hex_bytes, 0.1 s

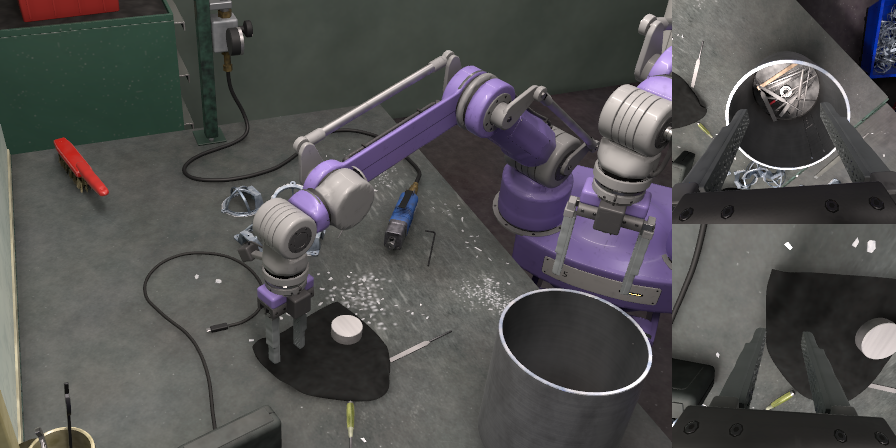R -50 886 871, 1 100 0, 74 -1 68, 40. L 372 662 801, 0 100 0, 91 0 -42, 80. Camera 940, 2 59 81, 100 -3 0

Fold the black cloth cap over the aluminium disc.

8047F27FF7FF81080180D8007FF800800800800000
